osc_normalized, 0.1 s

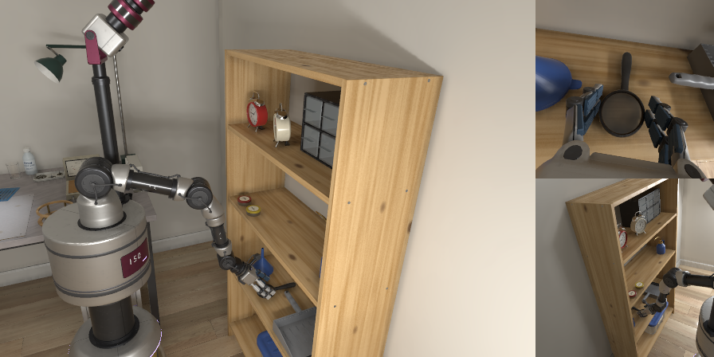R 545 360 513, 58 40 -71, 57 -82 0, 83. Camera 955 -910 1616, -29 87 -40, 94 33 3

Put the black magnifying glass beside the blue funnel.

[0.000, 0.001, -0.009, 0.000, 0.000, 0.000, -0.12]
